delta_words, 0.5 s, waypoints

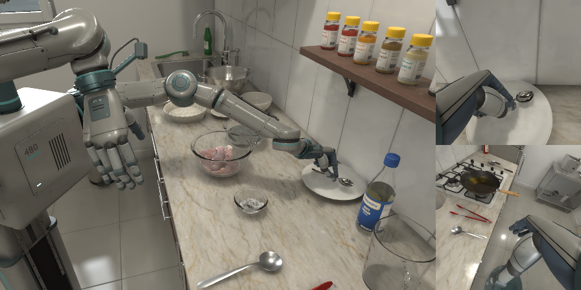R -149 318 476, 25 92 29, 11 27 -96, 93, tips 15 -10 122, 21 103 119, 4 105 123, -13 105 119, -28 101 98. L 364 591 774, 45 85 -28, -70 14 -70, 0, tips 16 -41 123, 17 -57 121, 7 -34 71, -8 -29 64, -17 -31 57. Camera 1545, 0 52 85, 100 0 0

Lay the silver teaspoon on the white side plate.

R left 1 L right 3 down 6 near 2 tipright 1t501489496i501507498m500501499r500500499l501500501
